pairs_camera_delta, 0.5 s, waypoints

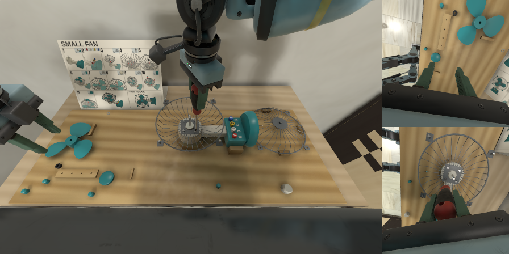R 18 -73 371, -2 58 82, -44 -74 51, 33. L -352 29 333, 0 58 81, 1 -81 58, 46. Base. Head 0 55. Camera 515, 0 -58 -82

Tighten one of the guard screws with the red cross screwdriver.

R: position x=+1 y=-3 z=-5 rotation rx=+0.0 ry=-21.3 rz=-30.2 grip=-33 | L: position x=+0 y=+0 z=+0 rotation rx=-0.2 ry=+0.3 rz=-0.3 | base forward=+0 left=+0 turn_left=+0.0
